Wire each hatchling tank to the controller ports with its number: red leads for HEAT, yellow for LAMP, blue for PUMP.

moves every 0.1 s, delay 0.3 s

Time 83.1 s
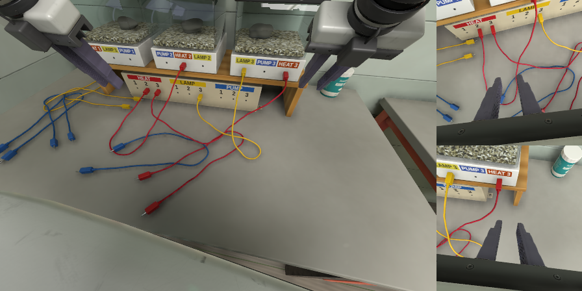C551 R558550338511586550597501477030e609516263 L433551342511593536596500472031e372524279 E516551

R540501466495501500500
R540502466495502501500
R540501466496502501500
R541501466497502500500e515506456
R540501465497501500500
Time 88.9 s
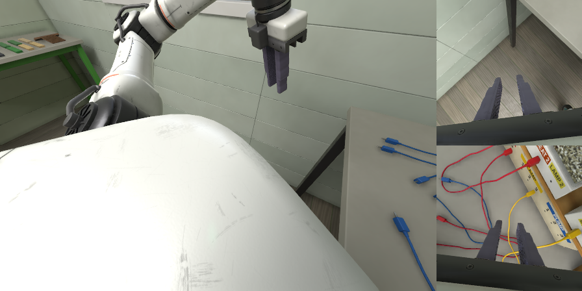C548 R618553180534593515541500409030e563529109 L541553353535593516541500409031e457526359 E566548

B496500569
B497500565
B497500560
B497500555
B497500551
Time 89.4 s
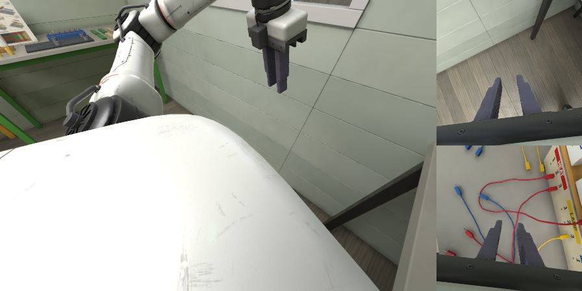C548 R618553180534593515541500409030e564529110 L541553353535593516541500409031e457526359 E566548

B498500546
L501500500 B498500540
R500500499 B498500534
B498500528
B499500522
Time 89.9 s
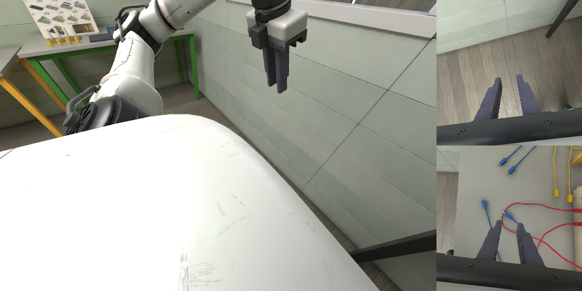C548 R618553180534593515541500409030e567529112 L541553353535592516541500409031e453526358 E566548

B499500516
R500501499 L501500499 B500500510
L501500499
B506500500
B515500499
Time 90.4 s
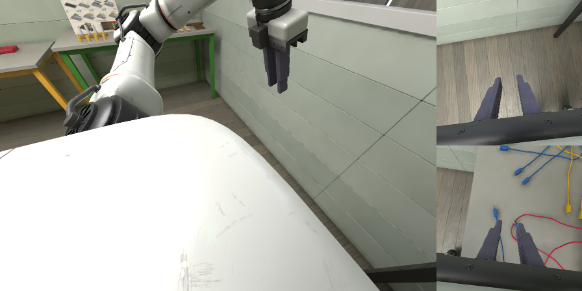C548 R618553180534593515541500409030e566529111 L541553353535593516541500409031e454525359 E566548

B525500500
B534500500
B542500500
B550500500
B556500501
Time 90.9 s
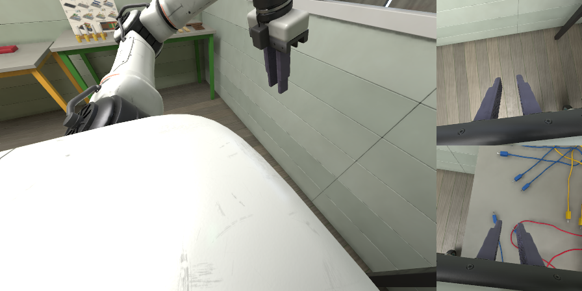C548 R618553179535593515541500409030e565529111 L541553353535592516541500409031e452525358 E566548

B560500501
B564500500
B566500500
B566500500
B565500500
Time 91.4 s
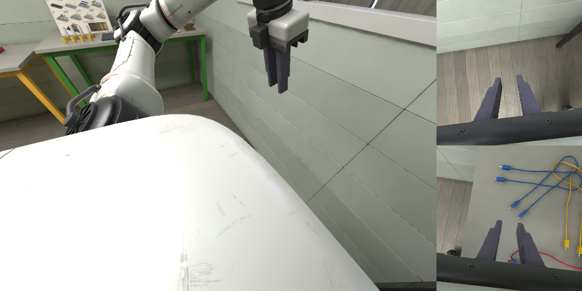C548 R618553179534593515541500409030e563529110 L541553353535593516541500409031e450525357 E566548

B563500501
B560500501
B554500500
B548500500
B540500500
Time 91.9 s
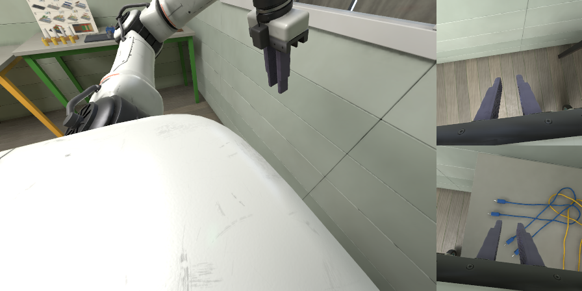C548 R618553179534593515541500409030e563529110 L541553353534593516541500409031e450525357 E566548

B532500500
B523500500
B513500500
hold
B500500496
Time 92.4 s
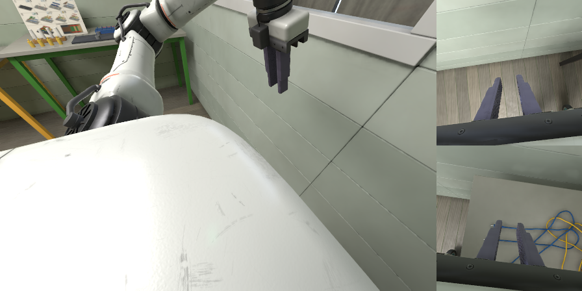C548 R618553179534593515541500409030e565529111 L541553353534593516541500409031e452525358 E566548

B500500490
R501500500 B501500483
B501500478
R500500499 B501500472
B502500466
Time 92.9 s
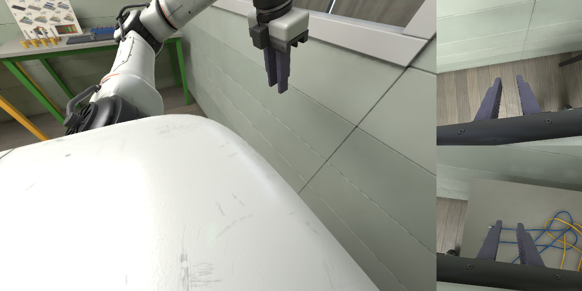C548 R618553179534593515541500409030e567529112 L541553353534593516541500409031e453525358 E566548

L501500500 B502500460
B502500455
L501500499500501500500 B502500449
R499500499 B502500445
B502500440
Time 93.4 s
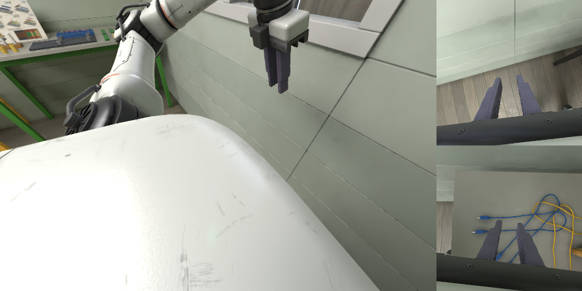C548 R618553179534593515541500409030e568529113 L541553353534593516541500409031e451525358 E566548

B502500436
B502500433
B502499429
B502499426
R500500499 B503500423
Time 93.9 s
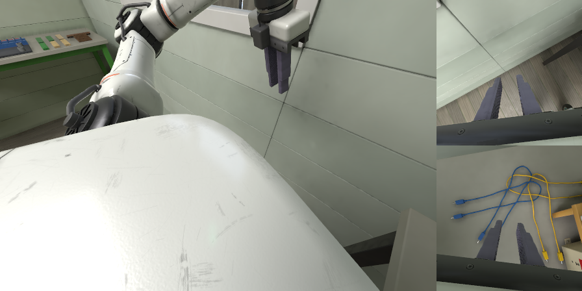C548 R618553179534593515541500409030e569529113 L542553353534593515540500408031e450525358 E566548

B503500421
B503500420
L500500500500500500500 B502500419
B502500418
B503500417
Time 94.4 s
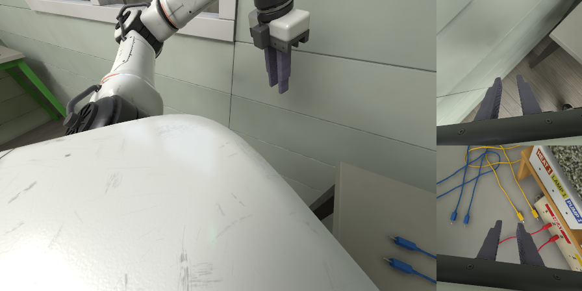C548 R618553179534593515541500409030e569529113 L542553353534593515540500408031e449525357 E566548

B503500417
L501500500 B503500418
B503499419
B503499421
B502500423
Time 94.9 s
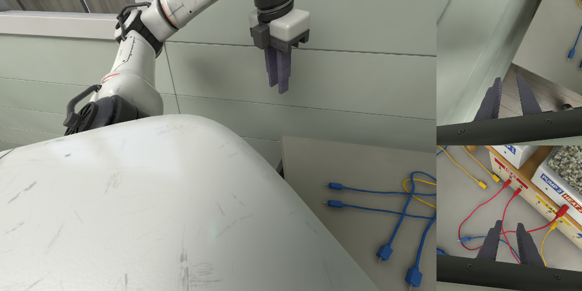C548 R618553179534593515541500409030e569529114 L542553353534593515540500408031e449525357 E566548

B502500425
B502500428
B503500431
B502500435
L499500500 B502500439
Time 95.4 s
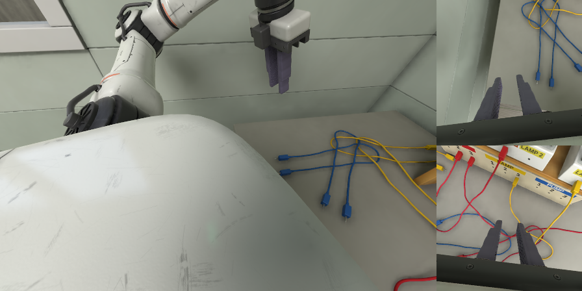C548 R618553179534593515541500409030e569529113 L542553353534593515540500409031e450525358 E566548

R500500500 B502500444
B502500448
B502500453
B501500458
R500500501 B501500464
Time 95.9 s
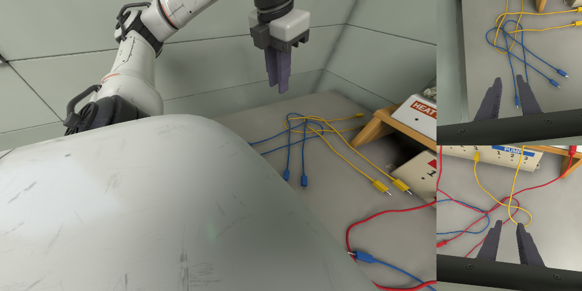C548 R618553179534593516541500409030e568529113 L541553353534593515540500409031e451525358 E566548

B501500470
L499500501 B501500476
B501500482
R500499501 B500500488
B500500494
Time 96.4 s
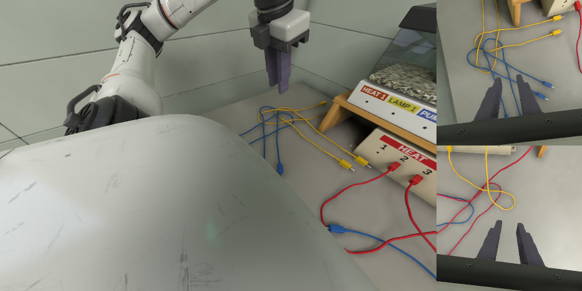C548 R618553179534593515541500409030e567529112 L541553353534593515540500408031e453525358 E566548

hold
R500500500
hold
hold
E497500
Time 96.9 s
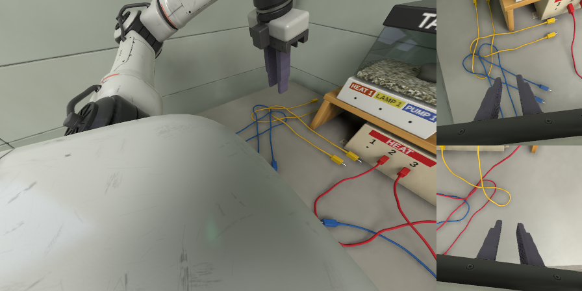C548 R618553180534593515541500409030e566529111 L541553353534593515540500408031e454525359 E566548

E482501
E454503
E420504
E390506
E369506
E360507
E364506
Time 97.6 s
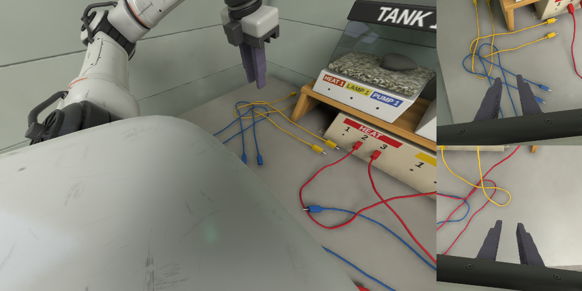C549 R625553200531593521555500417030e585529124 L520553358531593521555500416031e433525349 E556548

E381506
E409504
E444503
hold
hold
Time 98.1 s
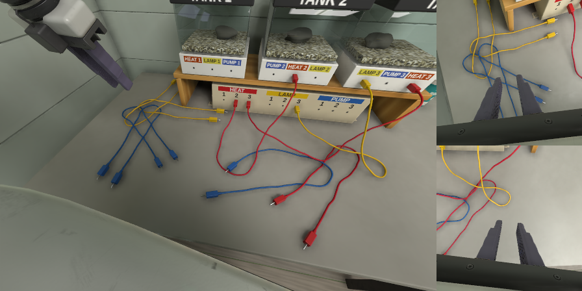C550 R618552283512593536595500468030e632528199 L438552345512593536595500467031e374524284 E519550

hold
hold
hold
hold
R492502500
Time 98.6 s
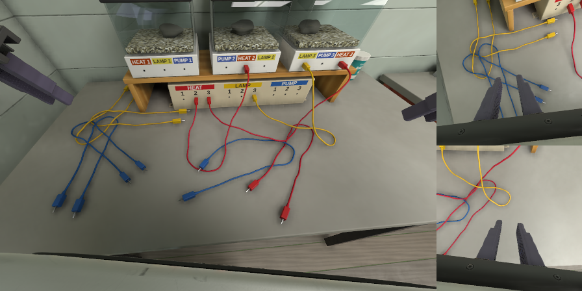C551 R600552312503593537600500493030e636528234 L411552325503593537600500493031e365524251 E504551

R484504501500499500500
R478506501500492500500
R474507501500485500500
R474508500501483500500
R473508501501482500500
R473508501500482501500
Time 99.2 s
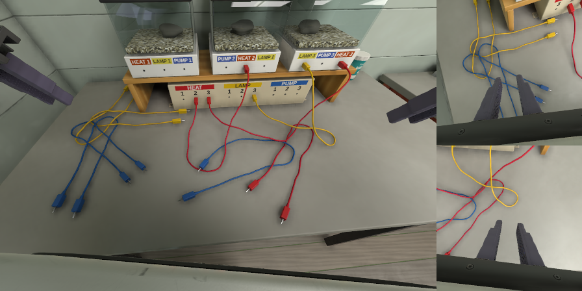C551 R593554312500593538600500501030e636528236 L411552325503593537600500493031e365524250 E504551

R473507501500482501500
R473507501501482500500
R473508501501482500500
R473508501501482501500
R473507501500482501500
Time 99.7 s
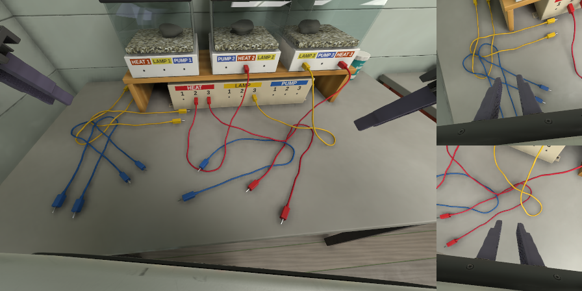C551 R578558313486592536594500535030e635528240 L411552325503593537600500493031e365524250 E504551

R473507501500482501500e496500513
R473507501501483501500e496499512
R474507500501483500500e496500513
R473508500500482500500
R473508501500482501500
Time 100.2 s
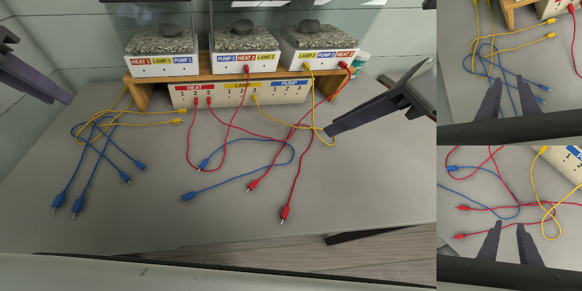C551 R563562313474592530576500565030e633529247 L411552325503593537600500493031e365524250 E504551

R473507502501482501500
R474507501501482501500
R473508501500483501500
R473508501500483501500
R473507501500482500500
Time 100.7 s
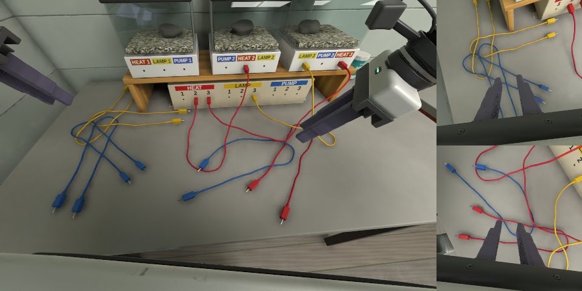C551 R547567314464591520549500587030e629530257 L411552325503593537600500493031e365524250 E504551

R474507501501482500500
R474508501501483501500
R473508501500483501500e483503520
R473507501500482501500e480502523
R473507501500482501500e480504521
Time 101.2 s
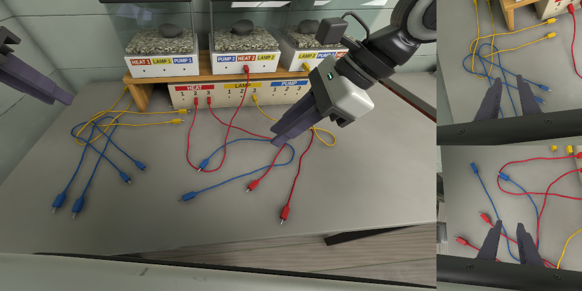C551 R532571314459591507517500599030e621533270 L411552325503593537600500493031e365524250 E504551

R473508501500483501500
R473508501500483501500
R473508500500483500500
R474507500501482500500
R474507501501482501500
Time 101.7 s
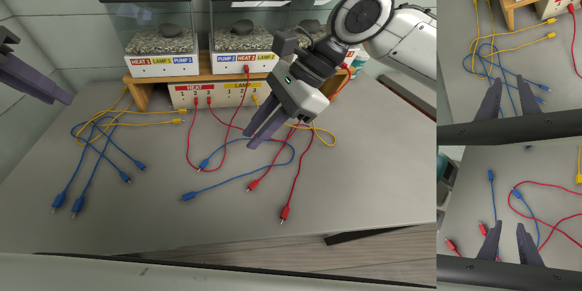C551 R517575315458590492482500598030e609535282 L411552325503593537600500493031e365524250 E504551

R474509501500483501500
R473510501500483501500
R474511501500483501500
R475512501500483500500e467501511
R477515501500482500500e465500510
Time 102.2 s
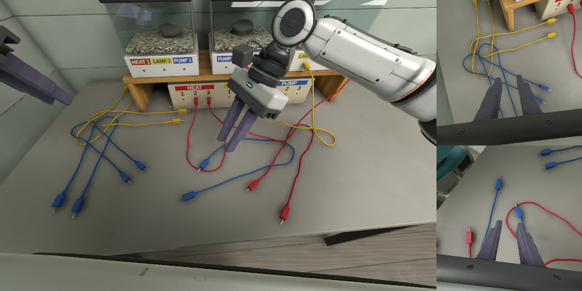C551 R502580315462590478450500586030e593537292 L411552325503593538600500493031e365524250 E504551

R481517501500482501500
R489519501500483501500
R496517501500484501500
R499510500500490500500
R499503500501497500500
